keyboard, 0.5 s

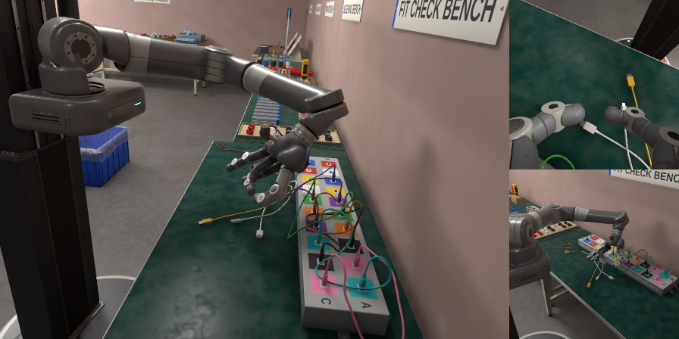R 21 419 813, -59 77 -25, -37 2 93, 22, tips 0 -24 158, 30 124 157, 0 22 160, -30 123 158. Base. Camera 1280, 2 39 92, 100 -6 0

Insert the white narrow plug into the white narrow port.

> a6 f60 w59 i5 e8 j11
